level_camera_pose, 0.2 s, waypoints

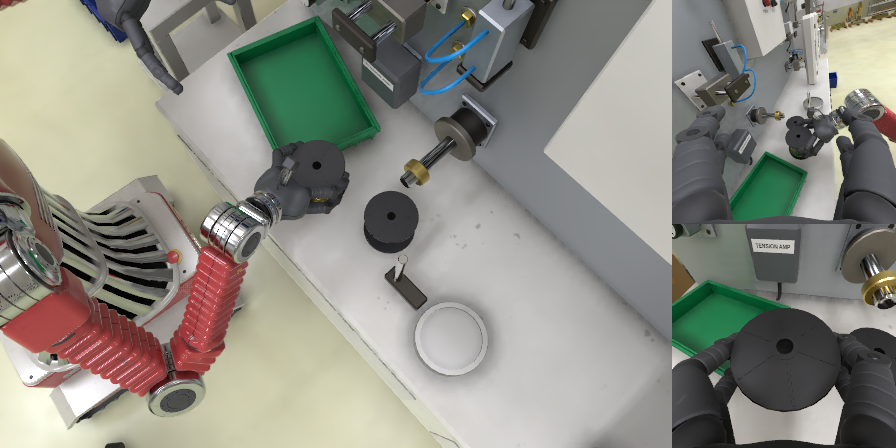R -68 931 395, 50 57 66, 80 0 -61, 82, tips 18 -51 146, 18 47 146, -18 48 146, -18 -44 146. L -219 668 485, 84 27 -46, -53 26 -81, 126, tips 18 74 147, 18 -74 147, -18 -74 147, -18 74 147. Camera 1057, -4 95 30, 100 4 0
R483733349550557566580500439082t500500500i500500500m500500500r500500500 L445667371584527454447526419126t500500500i500500500m500500500r500500500

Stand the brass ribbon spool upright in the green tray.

R482731361547556568583500444067t500524498i500465494m500462493r500534493
